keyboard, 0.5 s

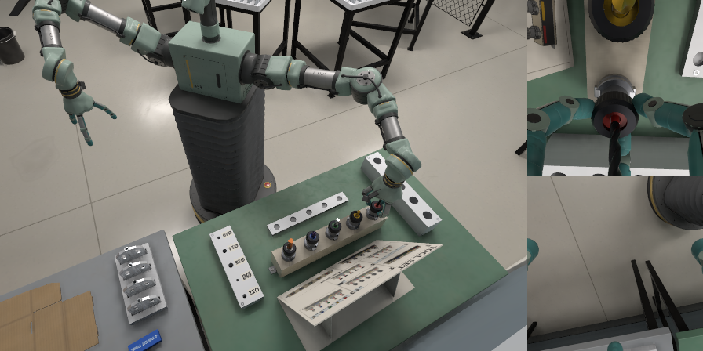R -624 806 818, 0 100 0, 95 0 -32, 142, tips 0 -82 147, 71 41 147, -71 41 147. L 397 910 543, 0 100 0, -86 0 51, 35, tips 0 26 146, 19 -18 146, -23 -6 146. Base. Camera 1044, 1 80 59, 100 -1 0

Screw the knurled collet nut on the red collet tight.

L> a1 s1 q30 z13 thumb 0 10 2 index 11 -7 2 middle -14 -8 3
